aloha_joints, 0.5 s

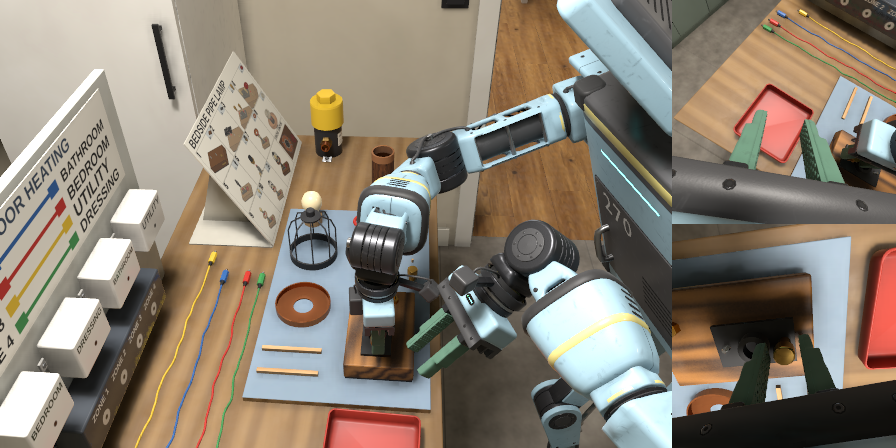R joints 93 3 -71 70 68 -101 71, 533 11 87, 0 -1 -100, 15 99 -1, 30. L joints 108 45 -79 129 -130 95 84, 506 178 240, 71 6 -71, 8 -100 0, 35. Torso joints 461. Base. Camera 680 699 927, -10 -76 -64, -99 16 -4
[1.892, 0.780, -1.381, 2.252, -2.264, 1.666, 1.463, 0.32, 1.616, 0.058, -1.240, 1.223, 1.179, -1.760, 1.232, 0.28, 0.461, 0.000, 0.000, 0.000]

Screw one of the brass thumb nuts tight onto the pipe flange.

[1.889, 0.780, -1.383, 2.251, -2.266, 1.664, 1.463, 0.32, 1.671, 0.077, -1.335, 1.227, 1.266, -1.692, 0.108, 0.28, 0.462, 0.000, 0.000, 0.000]
